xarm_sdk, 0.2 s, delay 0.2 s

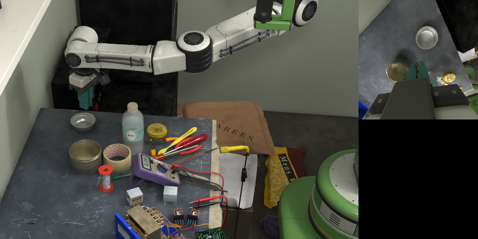R 954 173 905, 3 0 -100, -41 -91 -1, 10. Camera 600 1589 1996, 3 -78 -62, -100 -7 4
arm.set_servo_cartesian([954.4, 172.7, 905.5, -179.2, -1.7, -24.4])
arm.set_gripper_position(92)

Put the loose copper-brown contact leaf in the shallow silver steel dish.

arm.set_servo_cartesian([978.0, 119.1, 851.0, -179.2, -1.6, -24.0])
arm.set_gripper_position(71)
